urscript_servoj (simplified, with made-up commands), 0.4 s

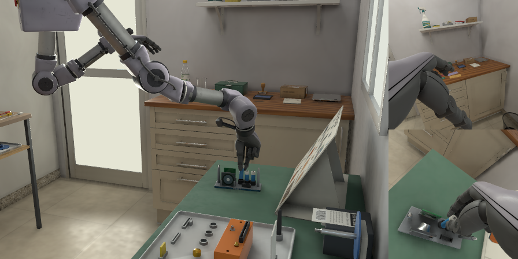R joints 32 -1 45 18 -60 -48, 567 -220 70, -18 -14 -97, 73 65 -22, 6, tips 15 37 124, 21 58 125, 5 58 125, -12 43 56, -28 40 51. L joints -15 9 140 -18 -62 56, 438 332 419, 62 -12 -77, -64 -65 -41, 96, tips 15 13 123, 26 -106 124, 5 -107 125, -16 -106 122, -40 -102 103. Torso joints 678. Base. Camera -118 -1329 550, 40 88 -26, 91 -41 -1
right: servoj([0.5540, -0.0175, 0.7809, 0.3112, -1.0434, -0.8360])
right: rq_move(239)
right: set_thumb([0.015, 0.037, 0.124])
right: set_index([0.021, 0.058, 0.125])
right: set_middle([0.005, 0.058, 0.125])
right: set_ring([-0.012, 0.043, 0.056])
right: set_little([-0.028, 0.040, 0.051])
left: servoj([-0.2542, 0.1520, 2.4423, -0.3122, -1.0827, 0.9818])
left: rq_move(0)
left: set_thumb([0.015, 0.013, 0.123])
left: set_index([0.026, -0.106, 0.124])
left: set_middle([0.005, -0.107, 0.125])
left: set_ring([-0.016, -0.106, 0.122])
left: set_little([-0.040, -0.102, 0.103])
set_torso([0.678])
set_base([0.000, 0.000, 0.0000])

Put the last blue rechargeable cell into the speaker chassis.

right: servoj([0.5202, 0.0032, 0.8158, 0.3911, -1.0096, -0.8809])
right: rq_move(255)
right: set_thumb([0.017, 0.052, 0.119])
right: set_index([0.021, 0.051, 0.123])
right: set_middle([0.005, 0.052, 0.122])
right: set_little([-0.028, 0.041, 0.051])
left: servoj([-0.2543, 0.1500, 2.4430, -0.3122, -1.0834, 0.9800])
left: set_index([0.026, -0.105, 0.124])
set_base([0.000, 0.000, 0.0001])
